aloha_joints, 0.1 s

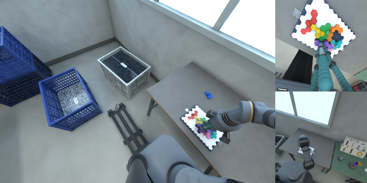R joints 46 -85 16 129 -11 41 -49, 384 62 863, 0 -1 -100, 98 -20 0, 12. Torso joints 686. Base. Camera -20 222 1504, 30 40 -86, 80 -60 0
[0.800, -1.488, 0.286, 2.247, -0.194, 0.708, -0.851, 0.09, 0.686, 0.000, 0.000, 0.000]

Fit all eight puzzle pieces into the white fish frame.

[0.806, -1.493, 0.320, 2.259, -0.179, 0.654, -0.839, 0.00, 0.686, 0.000, 0.000, 0.000]
